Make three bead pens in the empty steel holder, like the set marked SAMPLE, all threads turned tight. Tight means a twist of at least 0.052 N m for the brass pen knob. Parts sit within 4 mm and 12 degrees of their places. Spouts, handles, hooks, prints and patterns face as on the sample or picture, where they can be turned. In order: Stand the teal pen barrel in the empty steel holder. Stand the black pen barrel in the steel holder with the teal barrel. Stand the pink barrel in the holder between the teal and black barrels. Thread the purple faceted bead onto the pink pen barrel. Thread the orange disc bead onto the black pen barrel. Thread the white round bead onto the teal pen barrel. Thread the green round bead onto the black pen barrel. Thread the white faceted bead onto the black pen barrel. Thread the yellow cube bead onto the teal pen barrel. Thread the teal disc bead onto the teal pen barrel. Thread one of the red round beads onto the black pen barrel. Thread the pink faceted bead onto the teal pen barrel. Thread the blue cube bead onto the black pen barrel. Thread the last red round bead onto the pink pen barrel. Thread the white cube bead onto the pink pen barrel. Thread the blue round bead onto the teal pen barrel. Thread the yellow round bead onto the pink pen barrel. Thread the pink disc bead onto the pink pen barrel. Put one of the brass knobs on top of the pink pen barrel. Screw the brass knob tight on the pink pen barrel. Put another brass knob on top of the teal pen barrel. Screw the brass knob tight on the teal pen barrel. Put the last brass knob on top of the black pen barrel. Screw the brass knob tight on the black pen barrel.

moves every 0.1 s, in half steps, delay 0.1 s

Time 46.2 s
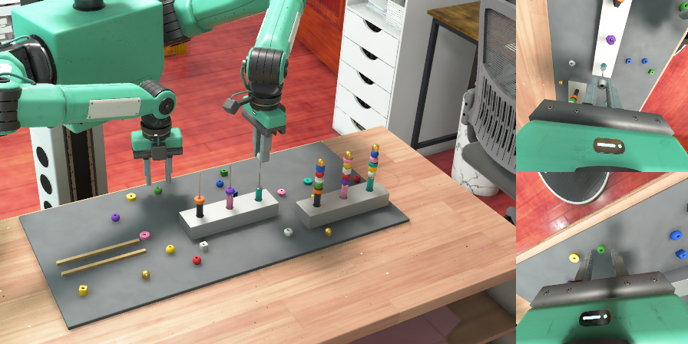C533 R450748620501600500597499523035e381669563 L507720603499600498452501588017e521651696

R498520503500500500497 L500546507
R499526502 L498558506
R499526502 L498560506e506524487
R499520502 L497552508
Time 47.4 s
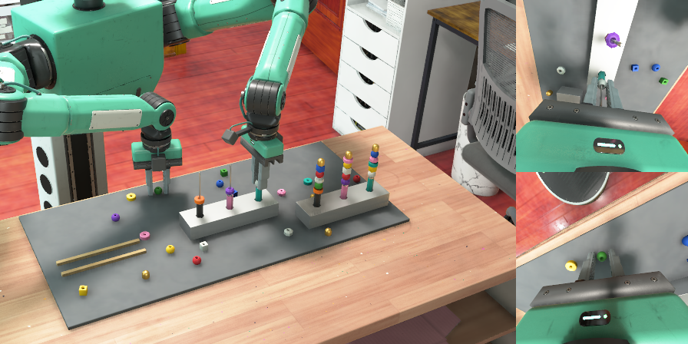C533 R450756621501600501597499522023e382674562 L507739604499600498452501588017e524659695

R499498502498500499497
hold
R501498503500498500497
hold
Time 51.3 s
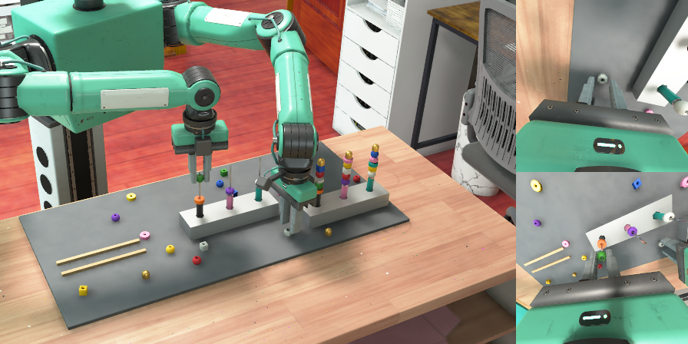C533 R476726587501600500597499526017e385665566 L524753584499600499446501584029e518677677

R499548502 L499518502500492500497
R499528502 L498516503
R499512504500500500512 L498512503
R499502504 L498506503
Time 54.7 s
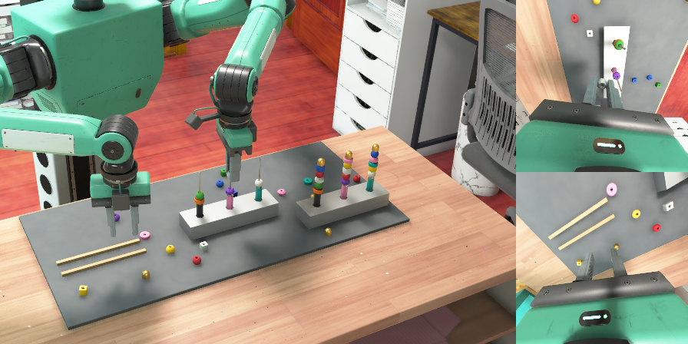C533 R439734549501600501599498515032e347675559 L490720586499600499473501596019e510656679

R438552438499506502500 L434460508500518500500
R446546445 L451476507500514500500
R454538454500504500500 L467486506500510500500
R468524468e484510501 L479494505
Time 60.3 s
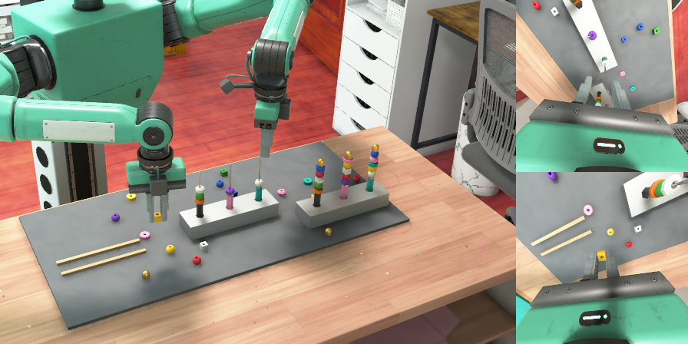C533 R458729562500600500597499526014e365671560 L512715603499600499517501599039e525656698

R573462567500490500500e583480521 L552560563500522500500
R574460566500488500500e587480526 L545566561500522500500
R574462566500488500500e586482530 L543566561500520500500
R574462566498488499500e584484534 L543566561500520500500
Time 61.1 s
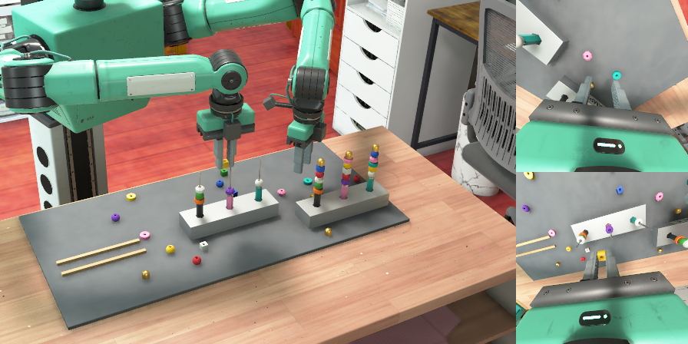C533 R491714591500600501591499542014e399662572 L534742629499600499547501588039e540670722

R561486557500490500500 L515528525500510500500
R548492543500492500500 L507516517e503506507
R531496529 L502506508
R518498520499498497500 L501500503500502500500
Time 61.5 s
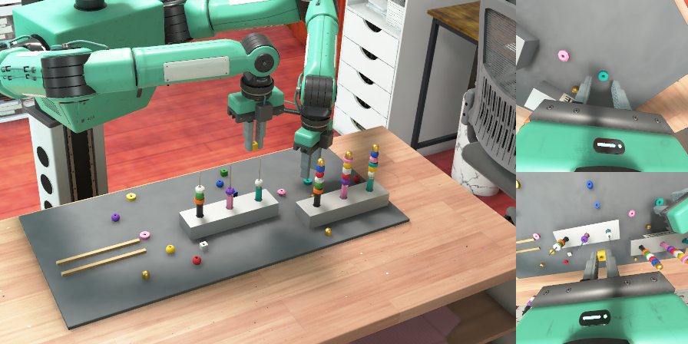C533 R505711603500600501587500549014e414661582 L539749635499600500553501585039e542673727

R508498510499498497500
R502498504 L497498501
hold
hold
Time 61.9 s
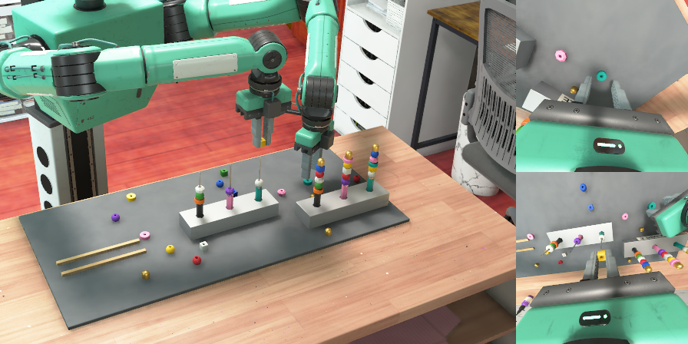C533 R509710605501600501587499550014e417662584 L539750636499600500554501584039e542673728

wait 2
R496498499
R492498497 L494498498
L492496497
R494498498
hold
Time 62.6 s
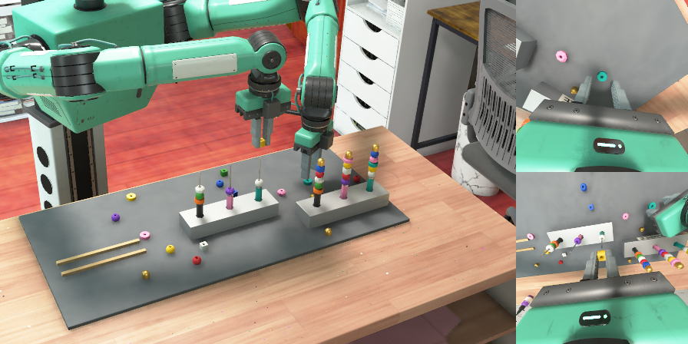C533 R508711605501600501587499550014e417662584 L539750635499600500554501584039e542673728

hold
R497500501
R497512501
R496524499
R496530499
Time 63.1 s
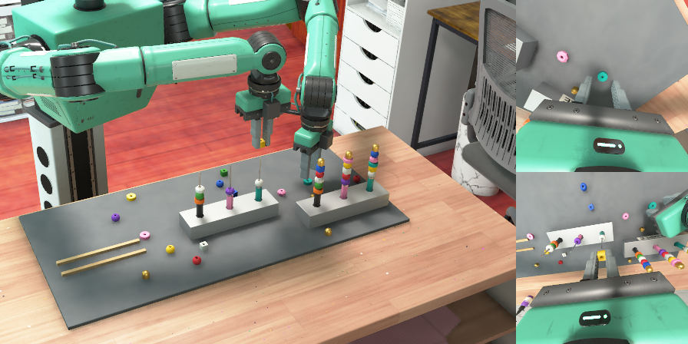C533 R508712605501600501587499550014e417662584 L539750635499600500554501584039e542673727

R497530501 L497500501501500498497
R497528501 L497510501
R496528499 L496520499500500500497
R496542499e505518496 L496526499500500500497
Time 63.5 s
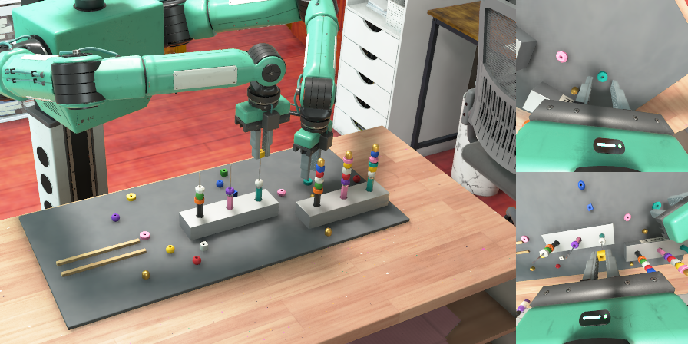C533 R508718605501600501587499550014e417665582 L539751635499600500554500584036e542674727

R497556501 L496524499500500500497
R497554501 L497518501
R497544501 L497512501
R497526501
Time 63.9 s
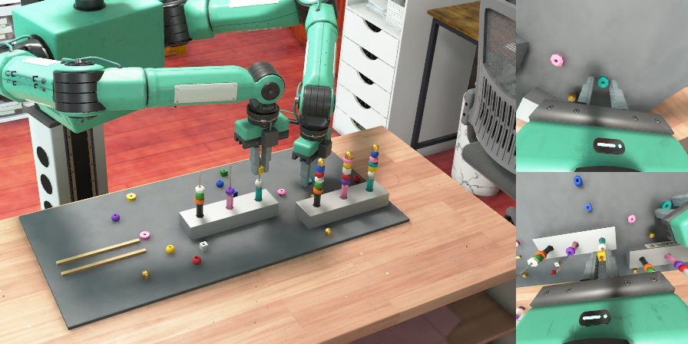C533 R508729605500600501587499550014e418670581 L538756635499600500554501584031e543676726

R497512501 L496500502
hold
L497498501
R496498499500500500511 L497498501498500499497
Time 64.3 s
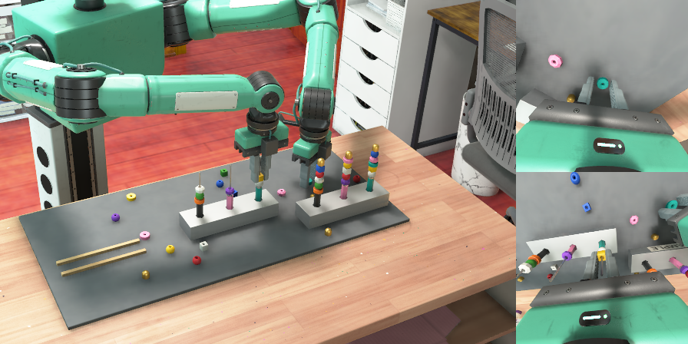C533 R508733605501600500587499550014e418672581 L538757635499600500554501584031e543677726

hold
L497498501500500500497
hold
L496498499500500500497
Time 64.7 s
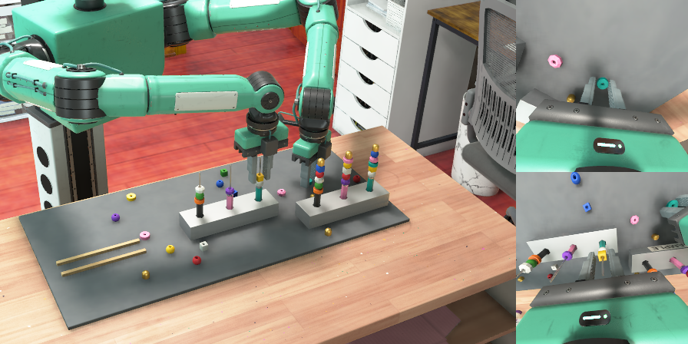C533 R508733605501600501587499550025e418672581 L538757635499600499554501584025e543677727

hold
L497498501500500500497
hold
L497498501500500500497
hold
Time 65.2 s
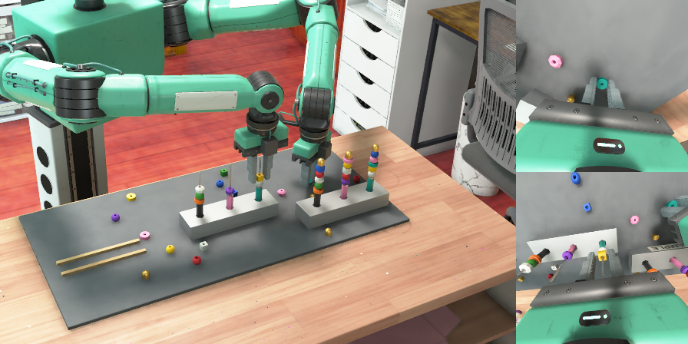C533 R508733605501600500587499550025e418672581 L538757635499600499554501584021e543677727

R497496501
R497484501
R497468501 L497496501
R497442501 L497486501
R494418498 L496470499
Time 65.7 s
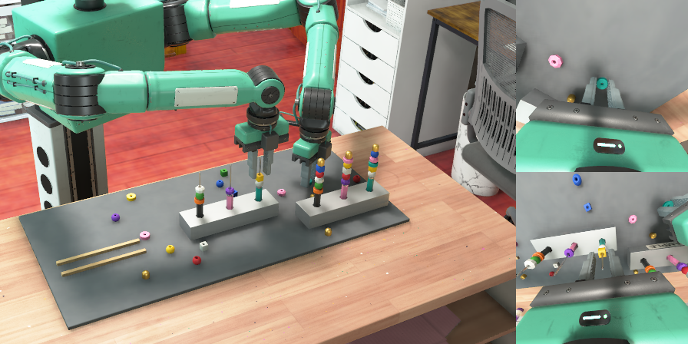C533 R508729605500600501587499550025e418670581 L538757635499600499554501584021e543677727

R485412487 L485448490
R474424470500500500510e478468497 L474430477501498498500e487468476
R460466445e463486479 L462426464e483462461
R448512427500502500500e453510463 L453428453500498500500e479466454
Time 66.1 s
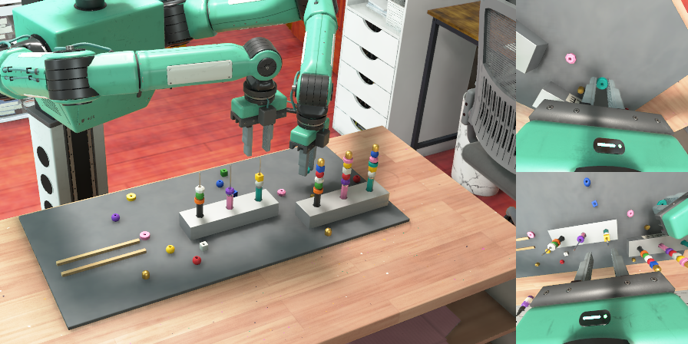C533 R505712601501600500587499550035e414663581 L535745632499600500553501585021e541672725

R447544422e450528456 L449430447e477470450
R451554427e454532458 L450430449500498500500e475470448
R454560434500502500500e456534462 L451430451500498500500e472470449
R451562437 L450430453500498500500
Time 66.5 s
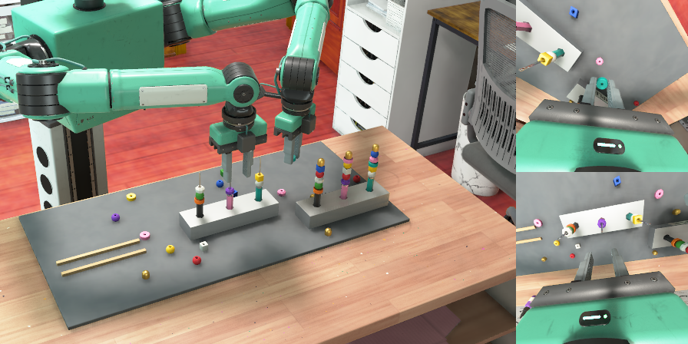C533 R495722584501600501587499549035e403666573 L525730621499600500552501585021e537664716

R454562436 L447432451500498500500
R454562434 L447436451
R455562435500502500500 L451450454500498500500
R457560439 L460464460
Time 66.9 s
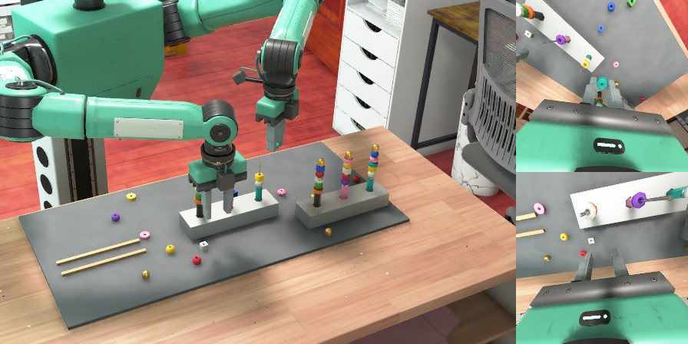C533 R485735570501600501588499548035e393674565 L514717610499600500551501586021e530658705

R462550449 L467476470
R470540459 L478486480
R479526474 L487494491
R487516486 L494498498e492498490
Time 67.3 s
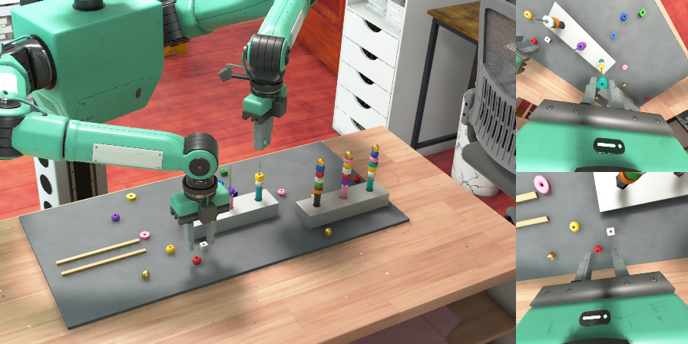C533 R478746559501600501588499548035e385680561 L507712604499600500550500586021e525656697

R495506494 L499498502
R497500498 L501496503498498499500
hold
hold
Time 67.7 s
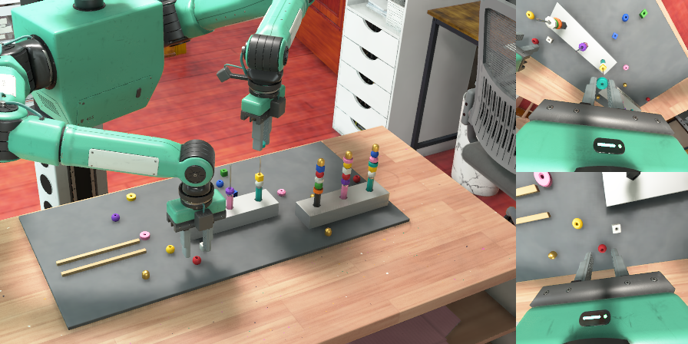C533 R476748557501600501588499548035e383682561 L507712603499600500550501587021e524655697

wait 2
R501498503
R502498504e512496504 L501500506
R503498507
R501496506
hold
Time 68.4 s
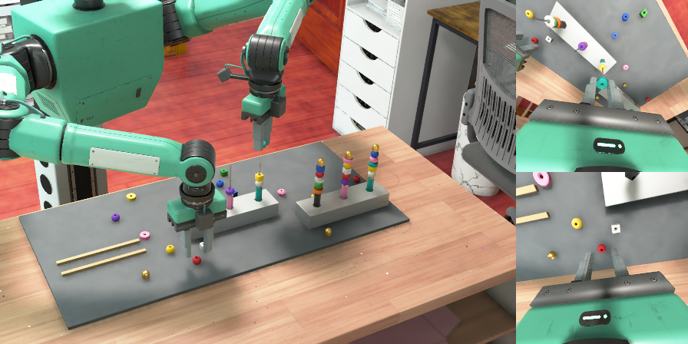C533 R477748557501600501588499548035e384681561 L507712604499600499550501587021e524655697

hold
R499498502 L498510503
L499522504
L499528504
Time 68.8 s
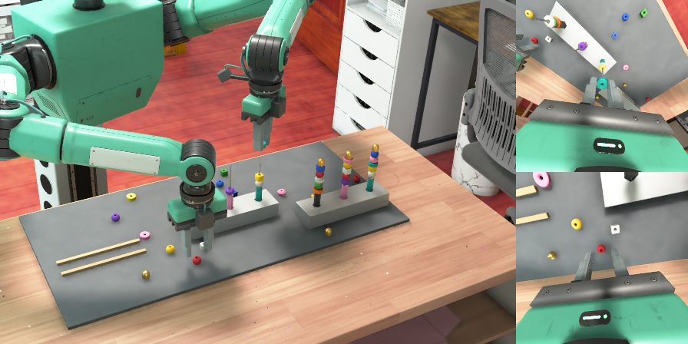C533 R477748557501600501588499548035e384681561 L507713604499600499550501587021e524655697

R501500503500502500497 L501528503
R498510503 L499526502
R497520505500500500497 L498526503
R498526503 L498534503
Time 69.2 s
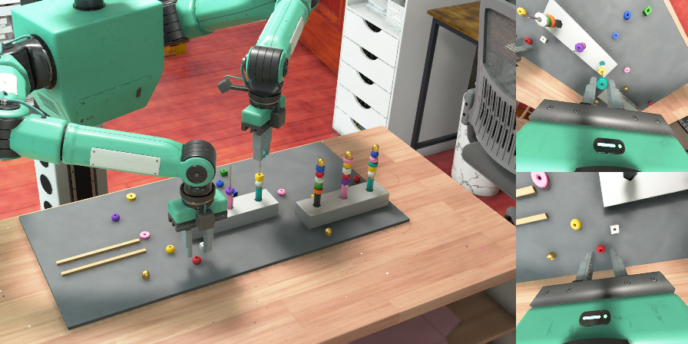C533 R477749557501600501588499547032e384681561 L507720604499600499550501587021e525658697

R499524502 L501542503
R499520502 L502542501
R499512504 L501534503
R499504504 L498520503
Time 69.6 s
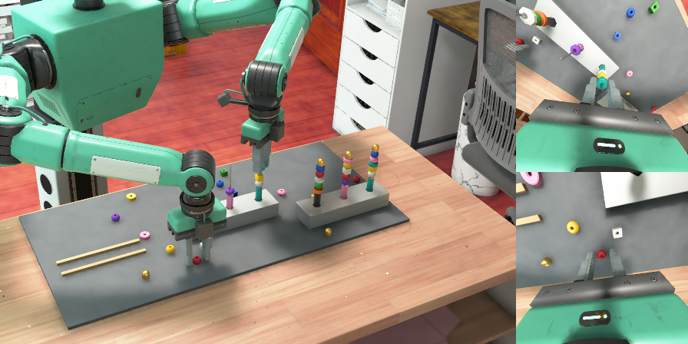C533 R477754557501600501588499547029e384684560 L508728604499600500550501587021e527662696

R498500503498500499497 L498508503
hold
hold
hold
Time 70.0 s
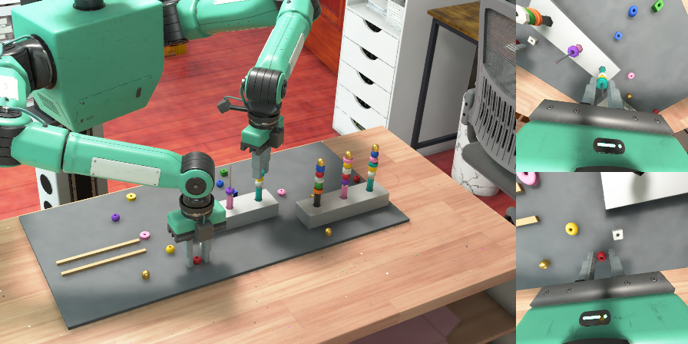C533 R477755558501600500588499547026e384684560 L507731604499600499550501587021e527664696

R501498503500500500497 L499500502502500501511
hold
R499498502500500500497
hold
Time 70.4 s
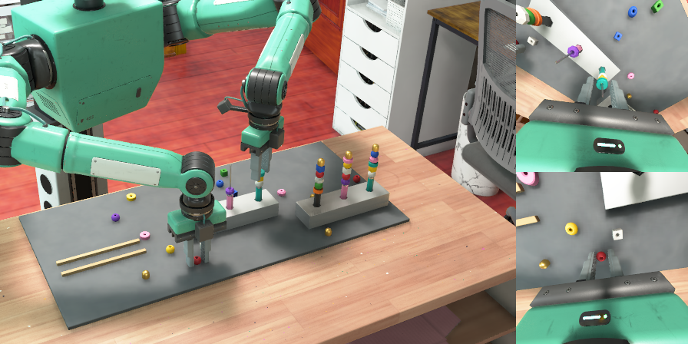C533 R477755558501600500588499547023e384684560 L507731604499600500550500587032e527664695

R498496503500500500497
hold
R499498502500500500497
hold
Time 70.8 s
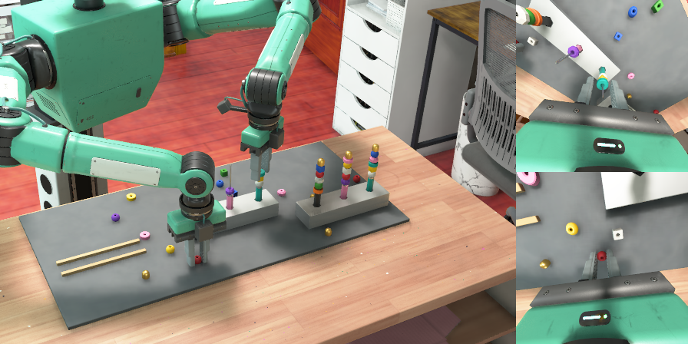C533 R477755558501600500588499547018e384684560 L507731604499600500550500587032e527664695

R501498503500500500497 L501498503
hold
R498490503 L499490504
R499478502 L498478503e494490498
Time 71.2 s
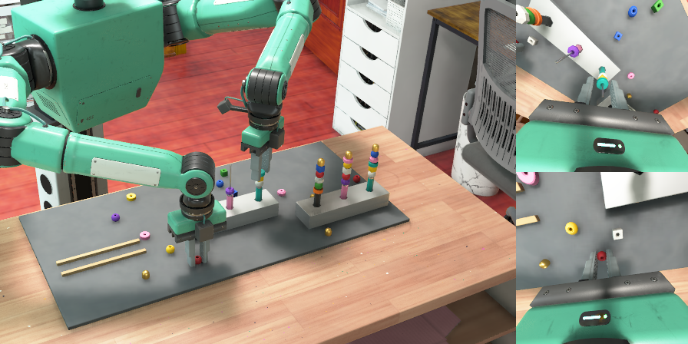C533 R477755558501600501588499547017e384684560 L507731604499600500550500587032e527664695

R499458509500502500500 L498454503e490480500
R498436520500504500500 L498428503e488472504
R498422535500506500500 L509420516498498499500e494470515
R497416549500510500500 L524434536500492500500e506476533
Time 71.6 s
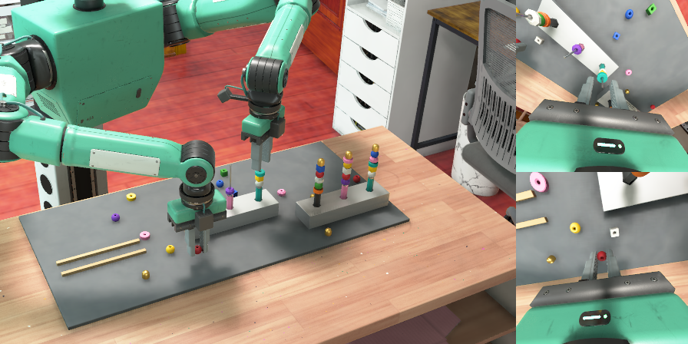C533 R477747559501600501589499546017e383680561 L507722604499600500550500587032e526659697

R499416558499510502500 L538474553500488500503e521494546
R502416560499512502500 L547522559500486500500e531512550
R501420559500512500500 L541564553500486500500e532528542
R498420559500512500500 L528586537500486500500e528536527
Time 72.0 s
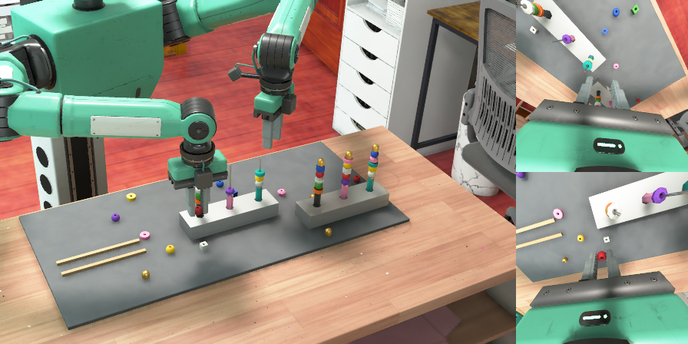C533 R476729570501600500592499539017e383671563 L514716613499600500543501590035e529656707

R497426557500510500500 L516592526500488500500e523540513
R496440551502508501500 L514594522500488500500e520542506
R496458544502508501500 L514586519500488500500
R498474535500506500500 L509568516500490500500
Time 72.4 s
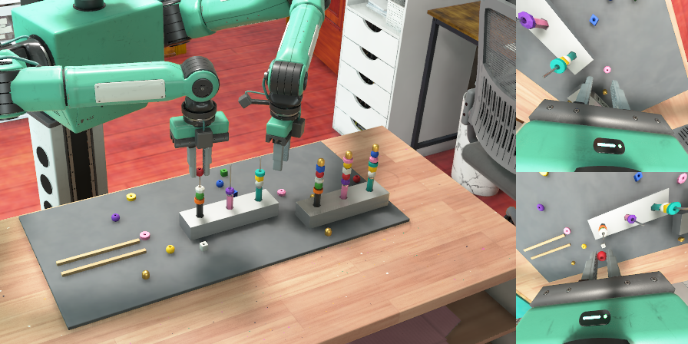C533 R476714582501600500595499532017e384662566 L520736619499600499534501594035e535664711

R498486523 L506550512500494500500
R498494513 L503532507500496500500
R497498508 L501518506
L499508504
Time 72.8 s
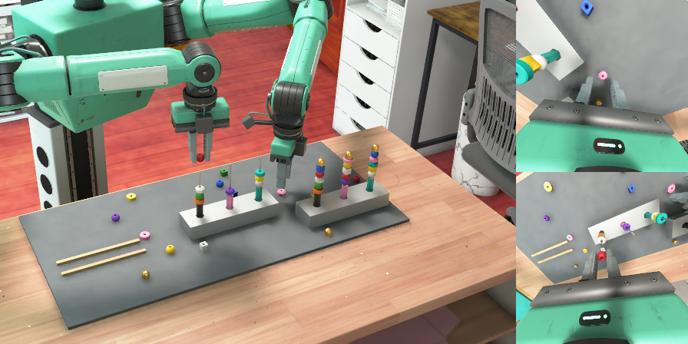C533 R476710588501600500596499529017e385660567 L522748622499600500529501596035e537670712

hold
hold
L499498502
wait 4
R497498501 L497498501
hold
hold
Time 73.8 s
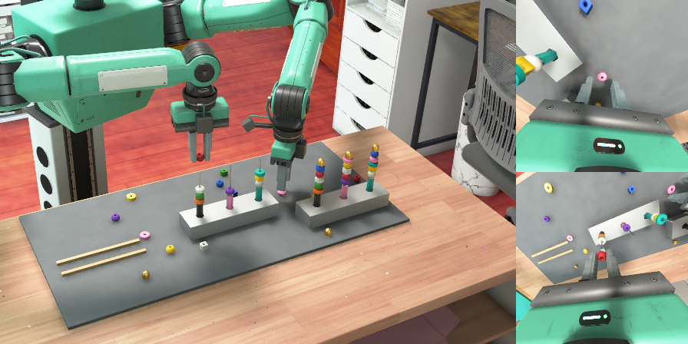C533 R476711588501600500596499529017e385660567 L522750622499600500528501596035e537670712

hold
R497514501500502500500
R497528501 L497498501500500500497
R498534503e505512496 L497508501500496500500
R498530503e504510498 L496520502500494500497
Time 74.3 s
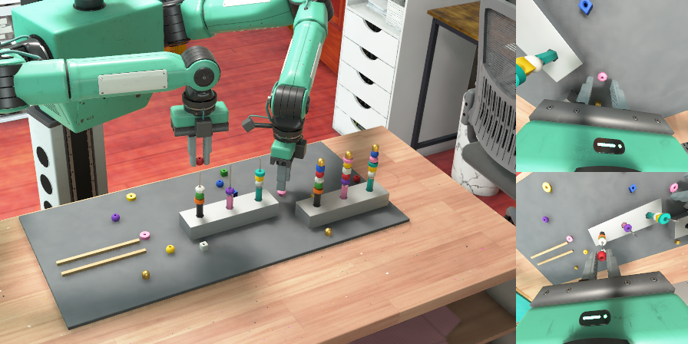C533 R476714587501600500596499528017e385662567 L522750622499600500528501596032e537670712

R498528503e505514496 L496526502
R499532502e506518495 L497526501498498499500
R499538502e506520495 L497518501
R499540502e506522495 L498512503
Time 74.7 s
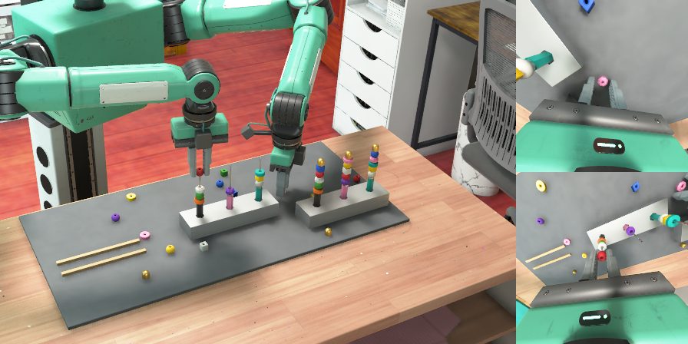C533 R476721588501600500596499528017e385664566 L522755622499600499525501597029e538672711

R499528502e505516496
R499512502 L499500502500500500497
L499500502500500500497
R498500503
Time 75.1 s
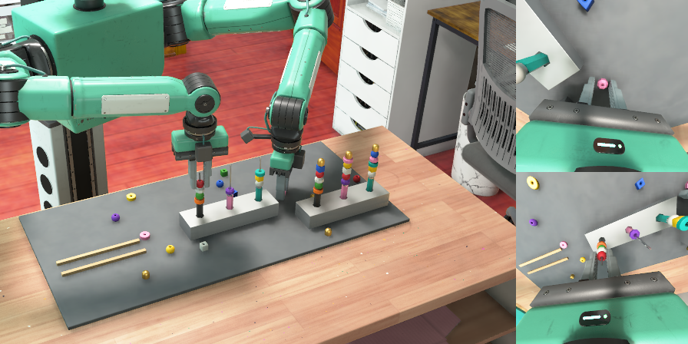C533 R476727587501600500596499528017e385666565 L522757622499600499525501597026e538673711

R499500502500500500511 L499498502500500500497
hold
L497498501500500500497
hold
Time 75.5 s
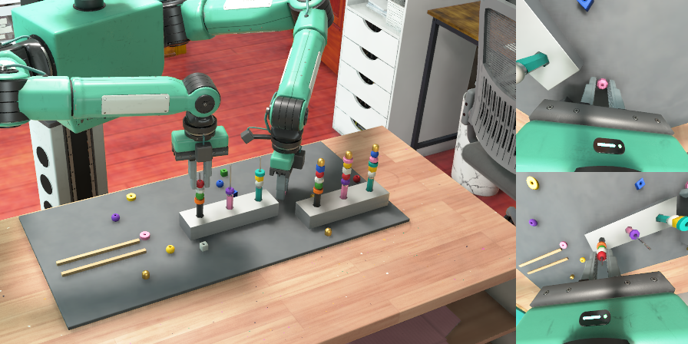C533 R476727588501600500596499528017e385666565 L522757622499600499525501597023e538673711

L499498502500500500497
L499498502
L499498502500500500497
hold
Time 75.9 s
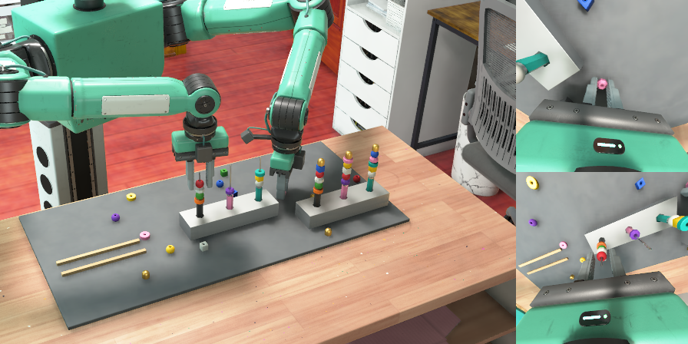C533 R476728588501600500596499528028e385667565 L522757622499600499525501597019e538673711

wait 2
R497496501
R496484502
R498468503
R496446509500504500500
R490430518500512500503 L498496503
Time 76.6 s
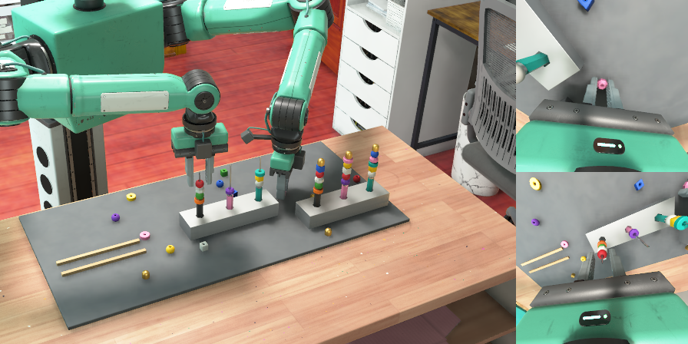C533 R476724588501600500596499528028e385665565 L522757622499600499525501597019e538673711

R483444532500522500500 L498486503
R476472545500530500500e492474509 L497470501
R473488549500534500500e493476507 L496446499e493474500
R473492549500536500500e493480507 L495426497500502500500e490464500
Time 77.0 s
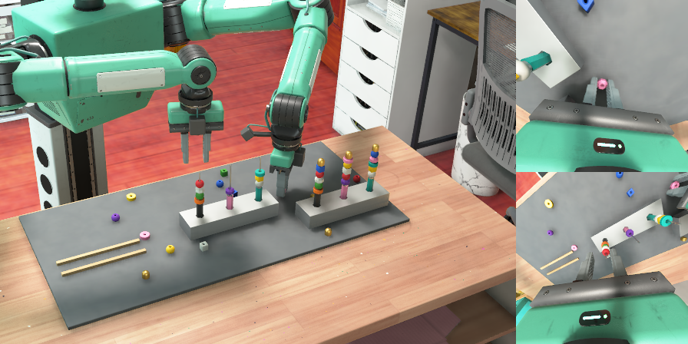C533 R473714594501600501599499514031e383659567 L522754622499600499525501597019e538672711

R473494549500536500500e495482507 L490414490500510500500
R474492548500534500500e494482508 L482410480500516500500
R474492548500534500500 L476410471500520500500
R474492548500534500500 L471414468500524500500
